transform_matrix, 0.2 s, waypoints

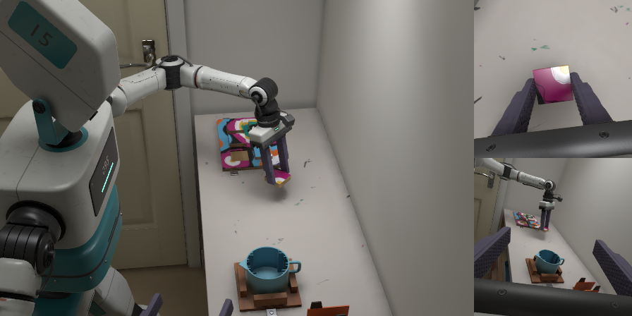R 372 -305 309, 21 97 -7, 96 -19 21, 128. L 521 347 84, 18 -13 -97, -60 -80 0, 53. Base. Camera 514 -994 1192, -6 78 -62, 100 7 -1
right matrix: -0.188 0.959 0.212 0.372 0.110 -0.194 0.975 -0.305 0.976 0.207 -0.069 0.309; gripper: 0.128
left matrix: 0.782 -0.596 0.184 0.521 -0.580 -0.803 -0.134 0.347 0.228 -0.002 -0.974 0.084; gripper: 0.053
base: 0.000 0.000 0.000

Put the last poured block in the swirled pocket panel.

right matrix: -0.189 0.959 0.212 0.372 0.111 -0.193 0.975 -0.306 0.976 0.207 -0.070 0.309
left matrix: 0.562 -0.817 0.130 0.475 -0.796 -0.577 -0.185 0.419 0.226 0.000 -0.974 0.079; gripper: 0.043
